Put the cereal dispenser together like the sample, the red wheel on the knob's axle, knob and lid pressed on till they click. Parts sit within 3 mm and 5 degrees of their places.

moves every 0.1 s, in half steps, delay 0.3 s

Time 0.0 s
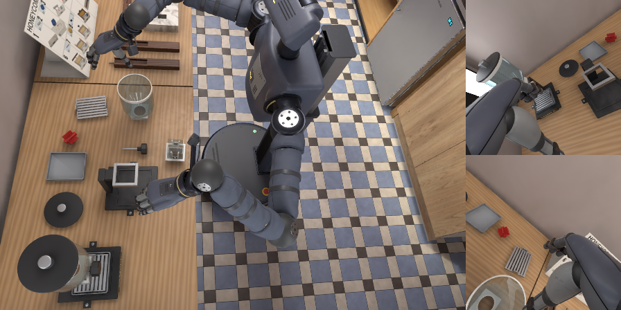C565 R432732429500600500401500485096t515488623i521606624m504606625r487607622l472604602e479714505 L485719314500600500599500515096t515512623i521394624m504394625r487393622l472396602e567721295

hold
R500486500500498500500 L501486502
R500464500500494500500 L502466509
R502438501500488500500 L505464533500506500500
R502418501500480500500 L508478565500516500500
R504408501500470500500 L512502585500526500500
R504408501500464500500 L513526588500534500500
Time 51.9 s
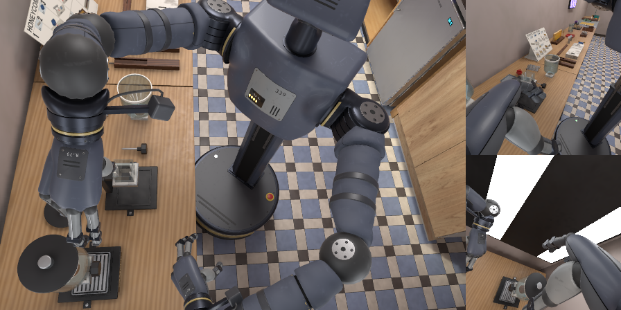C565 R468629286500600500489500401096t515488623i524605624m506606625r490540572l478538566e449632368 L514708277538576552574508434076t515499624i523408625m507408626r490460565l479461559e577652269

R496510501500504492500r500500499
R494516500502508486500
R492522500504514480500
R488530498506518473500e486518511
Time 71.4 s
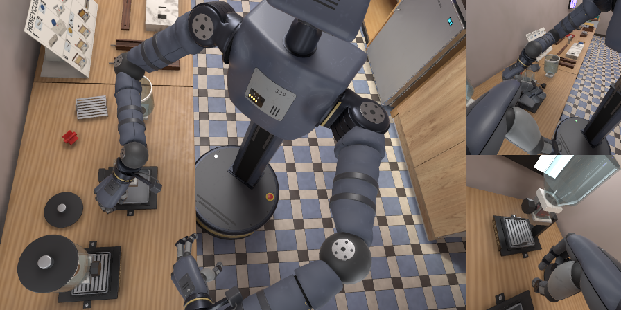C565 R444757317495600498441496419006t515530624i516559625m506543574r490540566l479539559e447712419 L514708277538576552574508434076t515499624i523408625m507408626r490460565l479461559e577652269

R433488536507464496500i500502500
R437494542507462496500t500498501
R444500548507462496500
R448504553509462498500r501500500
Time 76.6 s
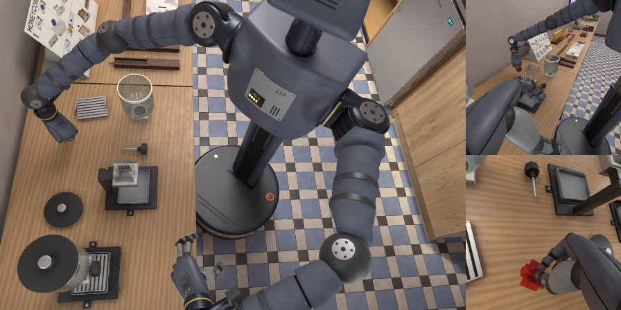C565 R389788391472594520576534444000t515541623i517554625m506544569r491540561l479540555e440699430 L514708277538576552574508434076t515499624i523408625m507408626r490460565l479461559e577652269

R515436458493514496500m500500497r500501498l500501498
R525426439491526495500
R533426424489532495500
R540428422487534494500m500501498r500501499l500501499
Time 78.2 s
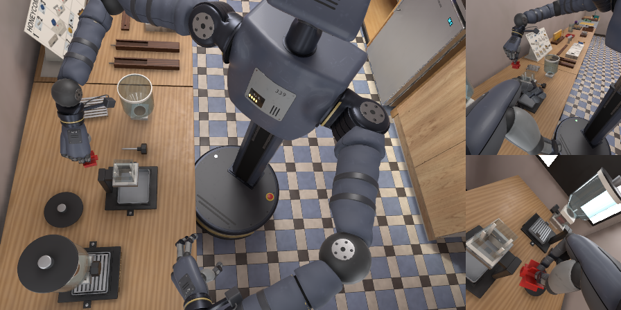C565 R429740349491600498514499401000t515541624i517554625m506545562r490543556l478542551e439677451 L514708277538576552574508433076t515499624i523408625m507408626r490460565l479461559e577652269

R550514500492512498500
R525522501
R508518500
hold
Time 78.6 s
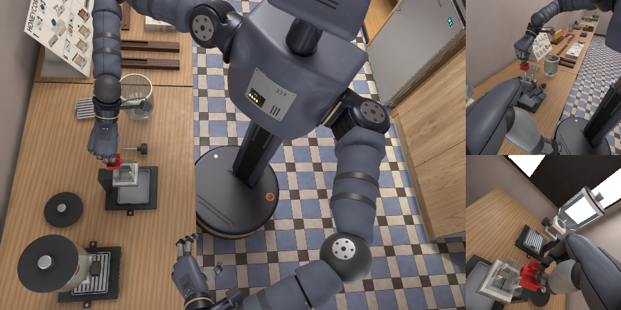C565 R448736347491599489497489401000t515541624i517554625m506545562r490543556l478542551e440676454 L514708277538576552574508433076t515499624i523408625m507408626r490460565l479461559e577652269

hold
hold
Rt502508497i501491496
Rt502507498i501492497
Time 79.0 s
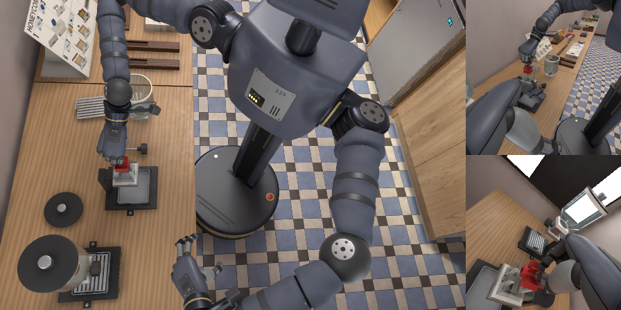C565 R449739347491599489496488401000t515541624i517554625m506545562r490543556l478542551e440677454 L514708277538576552574508433076t515499624i523408625m507408626r490460565l479461559e577651269

Ri501493498
Rt502506498i501494498
Rm500500501r500500501
Rl501499501
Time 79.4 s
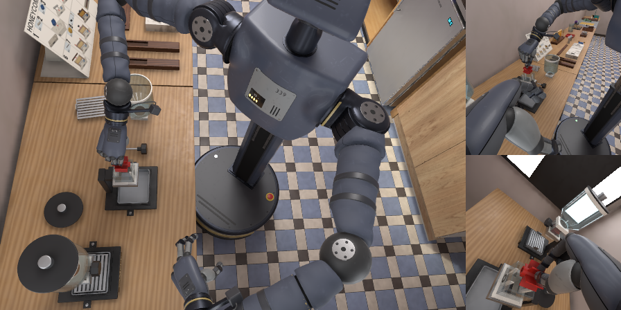C565 R449739347491599489496488401000t515540624i517554625m506545562r490543556l478542551e440677454 L514708277538576552574508434076t515499624i523408625m507408626r490460565l479461559e577651269

Ri501494498r500499501
Rm500500501
Rt502507498i501493497
R498504499499498502500t502510497i502490496
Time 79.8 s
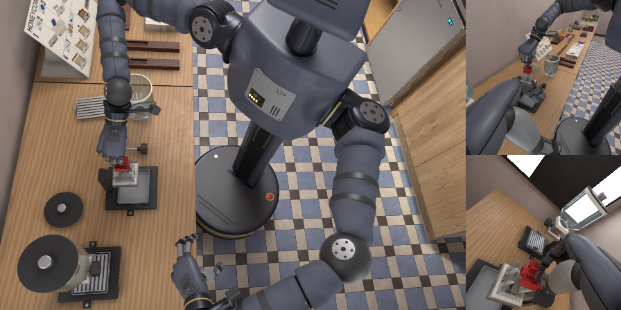C565 R449739347491599489496488401000t515540624i517554625m506545563r490543557l478541551e440677454 L514708277538576552574508434076t515499624i523408625m507408626r490460565l479461559e577651269

R498510499m500500499r500501499
R500522500501498502500i501490496
R500530500l500501499
R500526500
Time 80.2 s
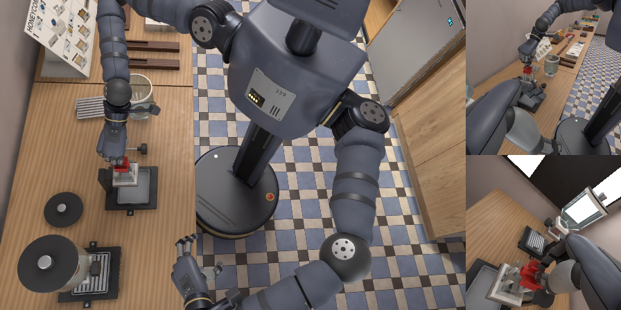C565 R449740347491599489496488401000t516541624i517554625m506545564r490543557l478541552e440678454 L514708277538576552574508434076t515499624i523408625m507408626r490460565l479461559e577651269

R502514501
R502504501
R504502501501500498500
R502504501500500492500
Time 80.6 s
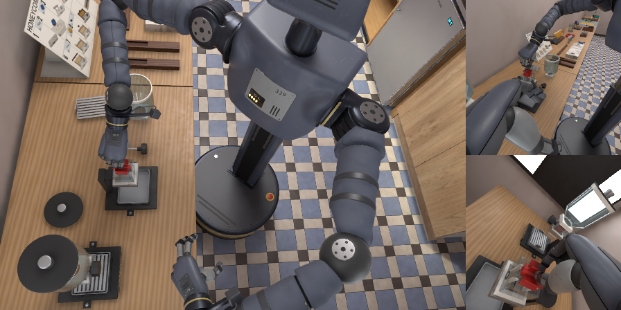C565 R449745347490599489497489401000t516541624i516554625m506545563r490543556l478542551e441681453 L514708277538576552574508434076t515499624i523408625m507408626r490460565l479461559e577651269

R496508501500500485500
R492510500500500487500
R494512500500500494500
R500508500
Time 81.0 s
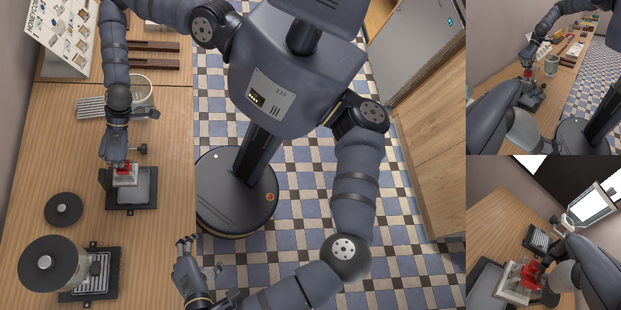C565 R449746347496599489497489401000t515541624i516554625m506545563r490543556l478542551e441680453 L514708277538576552574508434076t515499624i523408625m507408626r490460565l479461559e577651269

hold
hold
R500500500
R500502500
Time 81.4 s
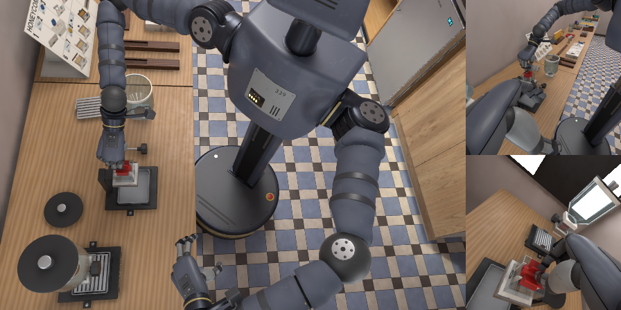C565 R449748347498599489496489401000t515541624i516554625m506545563r490543556l478542551e441681453 L514708277538576552574508434076t515499624i523408625m507408626r490460565l479461559e577651269

R500512500501500498500
R500522500
R500526500500498500500
R500526500500498500500
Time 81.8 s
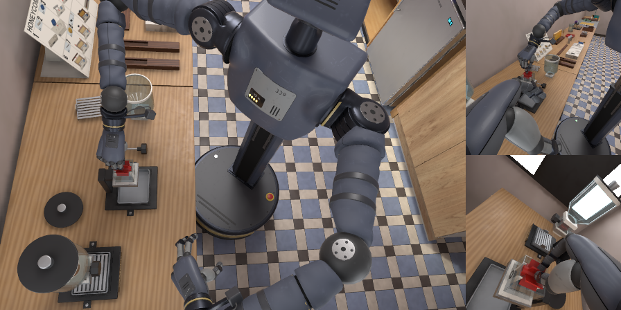C565 R448749347499599489496489401000t515541624i516554625m506545563r490543556l478542551e441681453 L514708277538576552574508434076t515499624i523408625m507408626r490460565l479461559e577651269

R500526500
R502524501500498500500
R502516501
hold
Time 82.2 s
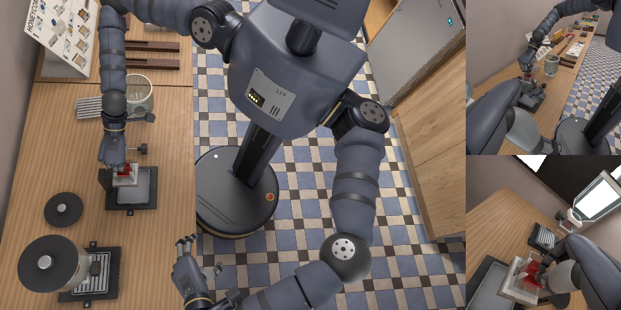C565 R448755347499599490497490401000t515541624i516554625m506545563r490543556l478542551e441684452 L514708277538576552574508434076t515499624i523408625m507408626r490460565l479461559e577651269

hold
hold
Rt501505498i501495498
Rt501500500i500499500
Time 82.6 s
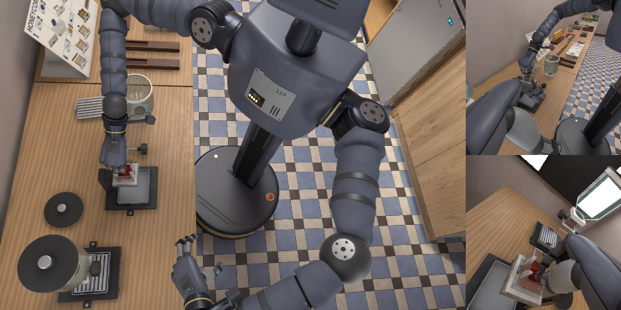C565 R449757347499599490498490401000t515541624i516554625m506545563r490543556l478542551e441685451 L514708277538576552574508434076t515499624i523408625m507408626r490460565l479461559e577651269

Rt500498500i500501500
Rt500497500i500502500
hold
hold
Ri499502500
